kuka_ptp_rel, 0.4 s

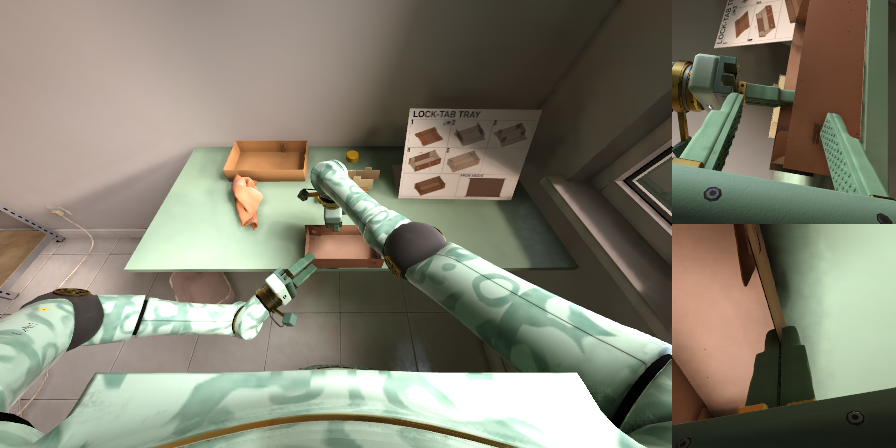R joints 57 -20 -27 28 38 -103 153, 536 0 807, -2 -8 -100, 100 0 -2, 0. L joints 43 39 -108 91 -81 -61 -109, 400 71 827, 71 -71 0, 1 1 -100, 60. Torso joints 366. Base. Head 0 54. Camera 129 0 1393, 58 0 -81, 0 -100 0

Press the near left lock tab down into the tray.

L: PTP_REL {A1 0.64, A2 0.14, A3 0.26, A4 0.36, A5 0.19, A6 0.79, A7 -0.23}
